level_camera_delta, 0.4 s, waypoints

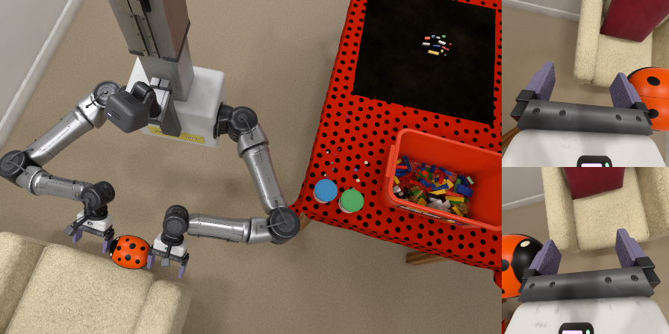R -465 1234 151, -24 64 -73, -95 0 31, 91. L -223 1234 74, -22 63 -74, -96 0 29, 91. Base. Camera 2187, 3 95 32, 100 -4 0

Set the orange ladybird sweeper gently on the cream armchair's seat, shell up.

R510505509500499499503 L496505513501501500503 B499500500
